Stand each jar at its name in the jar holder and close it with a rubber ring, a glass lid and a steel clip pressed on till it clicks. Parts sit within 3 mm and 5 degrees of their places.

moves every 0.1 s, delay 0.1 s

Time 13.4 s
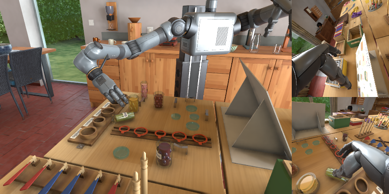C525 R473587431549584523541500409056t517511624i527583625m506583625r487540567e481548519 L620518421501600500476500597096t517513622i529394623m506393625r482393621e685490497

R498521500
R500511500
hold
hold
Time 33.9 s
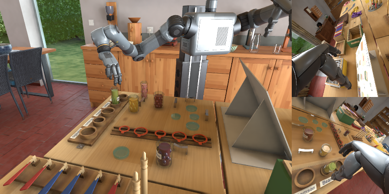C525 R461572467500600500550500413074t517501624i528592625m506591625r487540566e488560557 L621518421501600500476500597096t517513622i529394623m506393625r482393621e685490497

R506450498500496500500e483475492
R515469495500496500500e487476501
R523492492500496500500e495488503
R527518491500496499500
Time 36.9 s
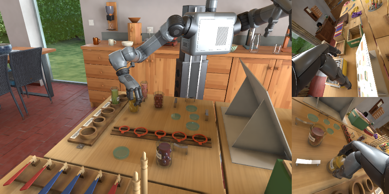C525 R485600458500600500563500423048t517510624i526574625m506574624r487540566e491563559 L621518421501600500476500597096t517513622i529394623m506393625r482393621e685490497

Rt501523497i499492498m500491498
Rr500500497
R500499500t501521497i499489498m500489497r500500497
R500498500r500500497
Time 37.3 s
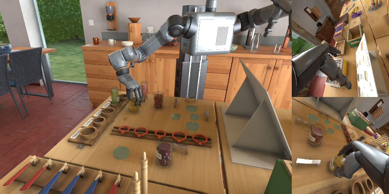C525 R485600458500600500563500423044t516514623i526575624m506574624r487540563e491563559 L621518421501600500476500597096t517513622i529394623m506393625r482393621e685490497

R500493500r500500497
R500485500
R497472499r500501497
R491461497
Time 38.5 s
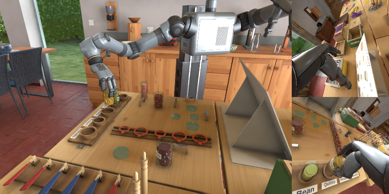C525 R456584446501600500563500422044t516513623i526574624m506574624r487542557e481553539 L620518421501600500476500597096t517513622i529394623m506393625r482393621e685490497

R499510500
R500503501
hold
hold
hold
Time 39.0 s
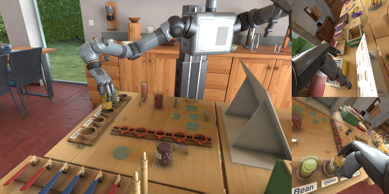C525 R455588445500600500563500422044t516513623i526574624m506574624r487542557e481554537 L621518421501600500476500597096t517513622i529394623m506393625r482393621e685490497

R500504500
R500510501
R501514501
R501515500
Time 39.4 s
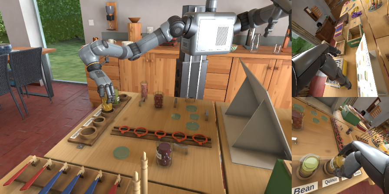C525 R455591446500600500563500422044t516513623i526574624m506574624r487542557e481555537 L621518421501600500476500597096t517513622i529394623m506393625r482393621e685490497

R501513500
R500509500
hold
hold
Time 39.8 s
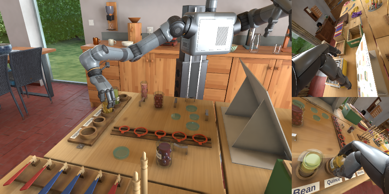C525 R455597445500600500563500422044t516513623i526574624m506574624r487542557e483556537 L621518421501600500476500597096t517513622i529394623m506393625r482393621e685490497

R500500501
hold
Rt502516498i499492499m500492498r500501499
Rt500505500i500497500m500497500r500500499
Rt500499500i500501500m500501500r500499500
Rt500499500i500501500m500501500r500499501
Rt500499500i500502500m500502500
Rt500498500i500502500m500502500
R500498500t500495500i501507500m500507500r500500501
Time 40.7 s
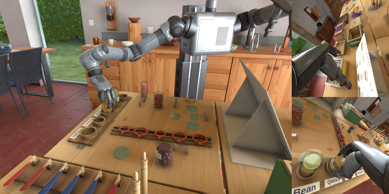C525 R455597446500600500563500422049t516511624i526577625m506576625r487542557e483556537 L621518421501600500476500597096t517513622i529394623m506393625r482393621e685490497

R500492500t500491500i501512500m500512500r500499505
R500484500t500491500i501513500m500513500r500499505e495492501
R501471501t500495500m500509500r500499506
R502459501r500500505
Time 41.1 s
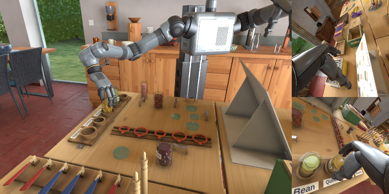C525 R455592446500600500563500422071t516502624i527590625m506589625r487541562e482555538 L621518421501600500476500597096t517513622i529394623m506393625r482393621e685490497

R506451502500499500500
R511448504501498500500t501500500r500500502
R518449507501495500500
R526453510500490499500
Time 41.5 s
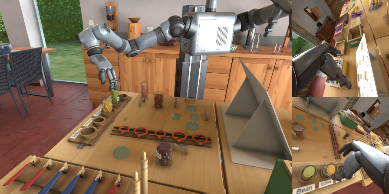C525 R458570447500600500564500424074t517501624i528592625m506592625r487540566e479549538 L621518421501600500476500597096t517513622i529394623m506393625r482393621e685490497

R533460513500487499500
R539466515501486500500e497493504
R545473517501485500500e495487511
R548480518500483499500e496489512
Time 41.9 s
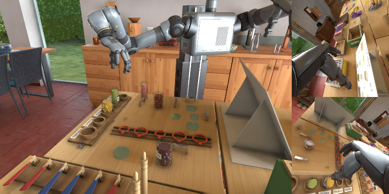C525 R473554452499600500578501437074t517501624i528592625m506592625r487540567e477546539 L621518421501600500476500597096t517513622i529394623m506393625r482393621e685490497

R551488519500483499500e499495510
R552495520501483499500e498492512
R551505520501483499500e499495513
R549514518500484499500e502504510
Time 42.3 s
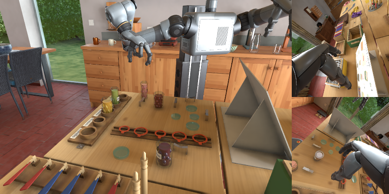C525 R495549460498600500591501459074t517501624i528592625m506592625r487540567e476542544 L621518421501600500476500597096t517513622i529394623m506393625r482393621e685490497

R543526516500486499500
R536537514500488498500
R527546510500491498500
R518550507500494499500
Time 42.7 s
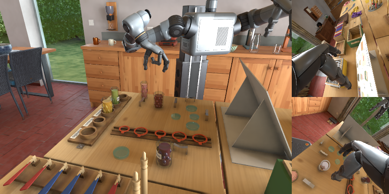C525 R513562466499600500597500477074t517501624i528592625m506592625r487540567e478545549 L621518421501600500476500597096t517513622i529394623m506393625r482393621e685490497

R511549505e507508514
R507543502e505505512
R503533501
R501521501
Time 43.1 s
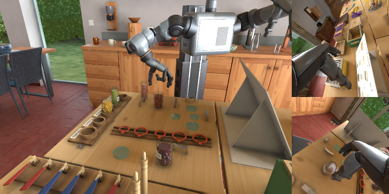C525 R517583468500600500598500481074t517501624i528592625m506592625r487540567e481549555 L621518421501600500476500597096t517513622i529394623m506393625r482393621e685490497

R500510500
R500503500
hold
hold
hold
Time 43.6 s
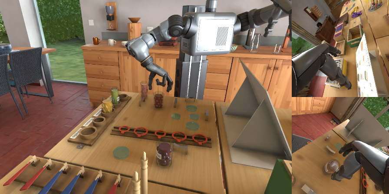C525 R517587468500600500598500481074t517501624i528592625m506592625r487540567e482550556 L621518421501600500476500597096t517513622i529394623m506393625r482393621e685490497

R500504500t500505500i500495500m500495500
R500510500
R500517500t500505500i500495500m500495500
R500521501t500505500i500495500m500495500
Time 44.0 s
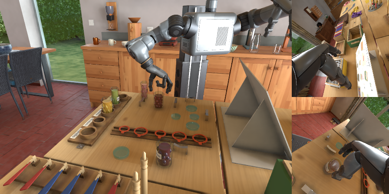C525 R517590468500600500598500481066t517505624i527587625m506588625r487540567e482551556 L621518421501600500476500597096t517513622i529394623m506393625r482393621e685490497

R500520501i500495500m500495500
R500517500t500504500i500495500m500495500
R500513500t500504500i500495500m500495500
R500508500t500504500i500495500m500495500
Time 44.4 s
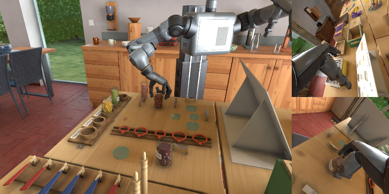C525 R517598468500600500598500481055t517510624i527581625m506582625r487540567e483552557 L621518421501600500476500597096t517513622i529394623m506393625r482393621e685490497

R500504500t500504500i500495500m500495500
Rt500499500i500495500m500495500
Ri500495500m500495500
Rt500501500i500499500m500499500
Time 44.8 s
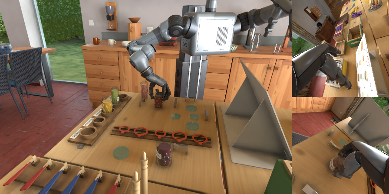C525 R517599468500600500598500481048t517511624i526576625m506576625r487540567e483553557 L621518421501600500476500597096t517513622i529394623m506393625r482393621e685490497

Rt500511499i500497499m500498499r500500499
Rt501519498i500494499m500495498r500500497
Rt501522497i499491498m500491497
Rr500500497
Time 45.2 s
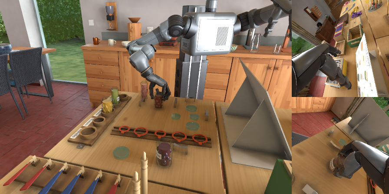C525 R517600468500600500598500481045t517514623i526576625m506575625r487540565e483553557 L621518421501600500476500597096t517513622i529394623m506393625r482393621e685490497

Rt502521497i499489498m500489497r500500497
R500499500r500500497
R500494500r500500497
R498488498500501500500
R488485490500505500500r500501497
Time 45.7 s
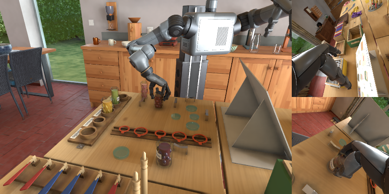C525 R517599468500600500598500481045t517514624i526575624m506575624r487540561e483553557 L621518421501600500476500597096t517513622i529394623m506393625r482393621e685490497

R477484480500509500500
R469487471500513500500
R464491466500516500500r500501499
R463494466500518500500
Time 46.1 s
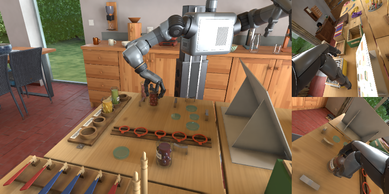C525 R508593460500600500595500469045t517514624i526575624m506575624r487541558e482552552 L621518421501600500476500597096t517513622i529394623m506393625r482393621e685490497

R465494468500518501500e495495483
R467494470500518501500
R468494472499518501500
R469494472499519501500
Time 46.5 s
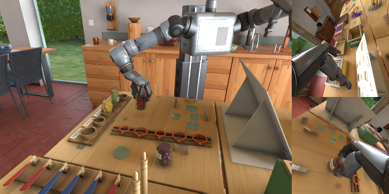C525 R493590446500600501583500444045t517514624i526575624m506575624r487542557e480551544 L621518421501600500476500597096t517513622i529394623m506393625r482393621e685490497

R470494472500519501500
R469495472500519500500
R470495472499518500500
R469494472499518501500
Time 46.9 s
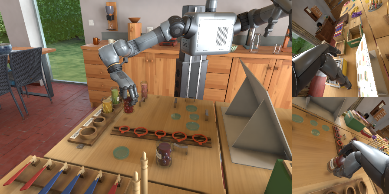C525 R479588434501600501564500423045t517514624i526575624m506575624r487542557e479550536 L621518421501600500476500597096t517513622i529394623m506393625r482393621e685490497

R469494472499518501500
R468494471499519501500
R467494470500519501500
R465494468500518501500e501487470
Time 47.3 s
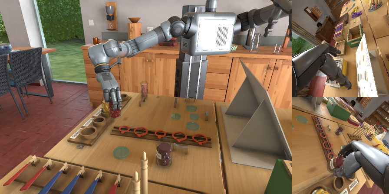C525 R465586422501600500541500409045t517514624i526575624m506575624r487542557e479548527 L621518421501600500476500597096t517513622i529394623m506393625r482393621e685490497

R464495466499518501500
R464498467499516501500
R469501472499513501500
R479505481499509502500
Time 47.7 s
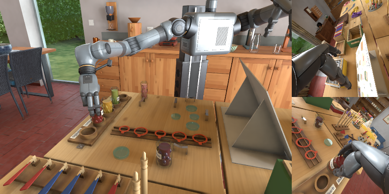C525 R449585408502600501516500401045t517514624i526575624m506575624r487542557e480543512 L621518421501600500476500597096t517513622i529394623m506393625r482393621e685490497

R489507490500505502500
R496505496
hold
hold
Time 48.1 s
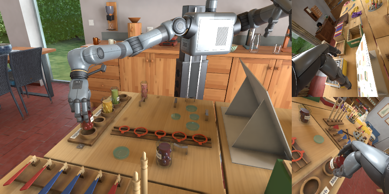C525 R443588403501600501507500400045t517514624i526575624m506575624r487542557e484542503 L621518421501600500476500597096t517513622i529394623m506393625r482393621e685490497

hold
hold
R500504501499500500500
R500510502
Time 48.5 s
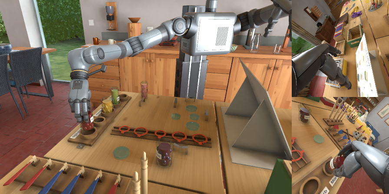C525 R443588403500600500507500400045t517514624i526575624m506575624r487542557e484542503 L621518421501600500476500597096t517513622i529394623m506393625r482393621e685490497

R500514501
R500515500
R501512500
R501508500
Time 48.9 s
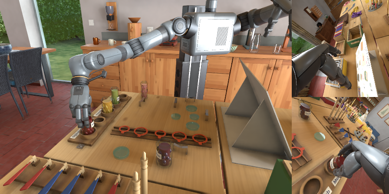C525 R443595403500600500507500400045t517514624i526575624m506575624r487542557e485544503 L620518421501600500476500597096t517513622i529394623m506393625r482393621e685490497

hold
R500500501
hold
hold
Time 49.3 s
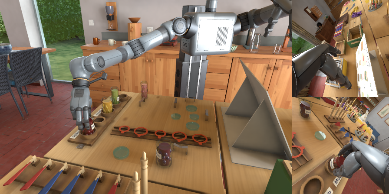C525 R443596403500600499507499400045t517514624i526575624m506575624r487542557e485545503 L621518421501600500476500597096t517513622i529394623m506393625r482393621e685490497

Rt502516498i499492499m500492498
Rt501505500i500497500m500497500
Rt500499500i500501500m500501500
Rt500499500i500501500m500501500
Rt500498500i500502500m500502500
R500498501t500498500i500502500m500502500
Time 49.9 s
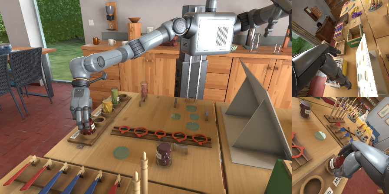C525 R443596403500600500507500400048t517512624i526577625m506577625r487542557e485545503 L621518421501600500476500597096t517513622i529394623m506393625r482393621e685490497

R500492501t500495500i501506500m500507500r500499501
R501484500t500491500i501511500m500512500r500499505
R501471500t500491500i501512500m500512500r500499505
R502459499500499500500r500499506
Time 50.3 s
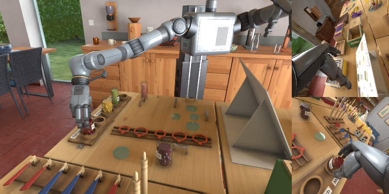C525 R443593403500600500507500400061t517507624i527584625m506584625r487541559e484544504 L621518421501600500476500597096t517513622i529394623m506393625r482393621e685490497

R507452497500498500500r500499505
R512449494500497500500
R520450491500496500500r500500502
R527455487500496500500e499482491
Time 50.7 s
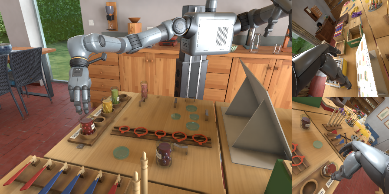C525 R446573402500600499510499400074t517501624i528592625m506591625r487540566e482537504 L621518421501600500476500597096t517513622i529394623m506393625r482393621e685490497

R534461484501496500500t500501500e502484489
R539467482500495500500e504488486
R544475479500495499500
R546480478500495499500
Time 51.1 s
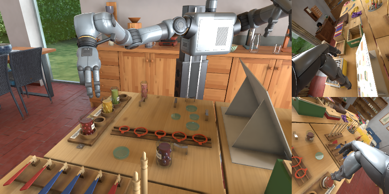C525 R460556395500600500516500401074t517501624i528592625m506592625r487540566e483531499 L621518421501600500476500597096t517513622i529394623m506393625r482393621e685490497

R548486477500495500500
R549490477500495500500
R550495476500495500500
R550499476500495500500
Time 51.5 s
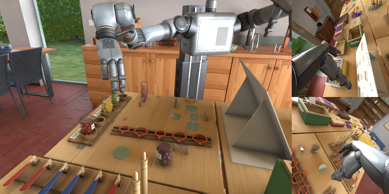C525 R480550385500600500524500403074t517502624i528592625m506592625r487540566e488530491 L621518421501600500475500597096t517513622i529394623m506393625r482393621e685490497

R548507478499495500500
R546516479499495499500
R541527481500495499500
R536536483500495500500
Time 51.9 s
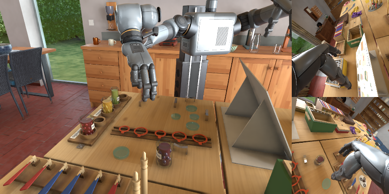C525 R501553375500600500531500405074t517502624i528592625m506592625r487540566e496532481 L621518421501600500475500597096t517513622i529394623m506393625r482393621e685490497

R527544487499495500500
R519549491499496500500
R511548495500497500500
R506543497500497500500
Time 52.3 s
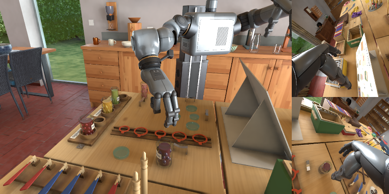C525 R514571368500600500538500407074t517502624i528592625m506592625r487540566e504539477 L621518421501600500476500597096t517513622i529394623m506393625r482393621e685490497

R503533499
R502521500
R500510501
hold
